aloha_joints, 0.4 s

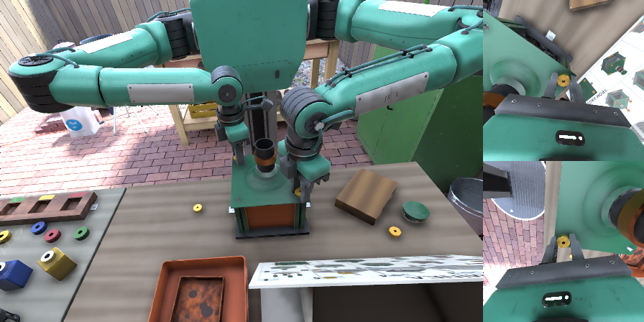R joints 94 30 -101 128 -93 81 168, 403 -67 965, 0 0 -100, 94 33 0, 25. L joints 90 29 -96 104 88 -84 -169, 548 77 965, 0 0 -100, 90 44 0, 24. Torso joints 654. Base. Camera 912 -6 1392, -75 -8 -65, 0 99 -12
[1.573, 0.509, -1.675, 1.817, 1.543, -1.471, -2.945, 0.22, 1.641, 0.523, -1.764, 2.226, -1.623, 1.407, 2.937, 0.22, 0.654, 0.000, 0.000, 0.000]

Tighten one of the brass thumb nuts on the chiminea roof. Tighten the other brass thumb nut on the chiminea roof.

[1.571, 0.510, -1.674, 1.820, 1.542, -1.471, -2.907, 0.36, 1.639, 0.525, -1.764, 2.227, -1.625, 1.407, 2.905, 0.36, 0.654, 0.000, 0.000, 0.000]
